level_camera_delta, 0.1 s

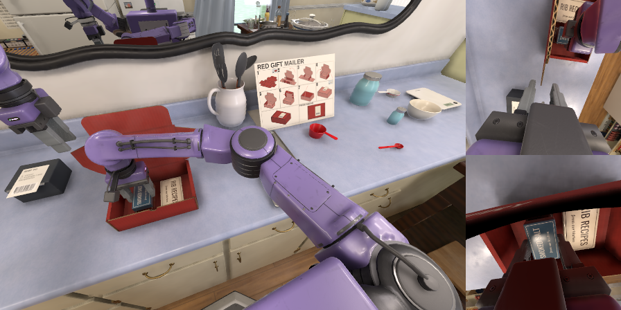R -292 501 304, 0 100 0, 95 0 30, 55. L -433 312 343, 6 100 4, 26 2 -97, 32. Base. Camera 554, 0 72 69, 100 0 0

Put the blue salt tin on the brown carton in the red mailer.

R501502500500500500515 L499500499 B500500500
